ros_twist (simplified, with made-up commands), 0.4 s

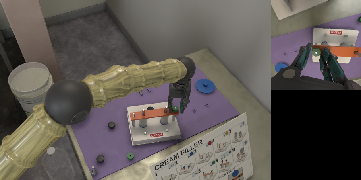R 937 -345 152, 0 0 -100, -65 76 0, 35. Base. Camera 306 -736 1132, 45 45 -77, 71 -70 0

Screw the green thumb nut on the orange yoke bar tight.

twist: {linear: {x: 0.001, y: 0.000, z: 0.046}, angular: {x: 0.00, y: -0.01, z: 1.40}}
gripper: {position: 0.035}
cmd_vel: {linear: {x: 0.000, y: 0.000}, angular: {z: 0.000}}
